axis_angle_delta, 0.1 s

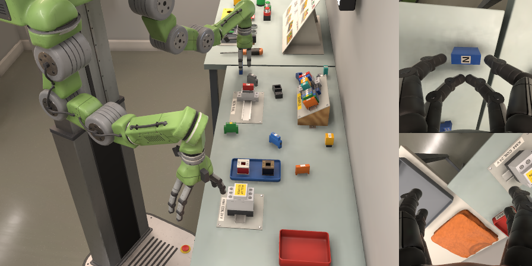R 486 -205 193, 0 0 -100, 35 94 0, 126, tips 18 -74 147, 18 74 147, -18 74 147, -18 -74 147. L 138 717 47, 0 0 -100, -45 89 0, 56, tips 18 36 147, 18 -36 147, -18 -7 147, -18 7 147. Base. Camera 1037 -947 1142, -46 64 -62, 84 53 -7

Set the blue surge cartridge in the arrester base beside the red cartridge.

right position: 0.0 0.0 0.0; ring: 0.0 0.0 0.0
left position: -0.1 0.0 -0.6; rotation: 0.82 0.57 -0.07 0.5; gripper: 4.7; thumb: 0.0 -0.6 0.0; index: 0.0 0.5 0.0; middle: 0.0 0.1 0.0; ring: 0.0 -0.1 0.0
base: 0.0 0.0 0.0
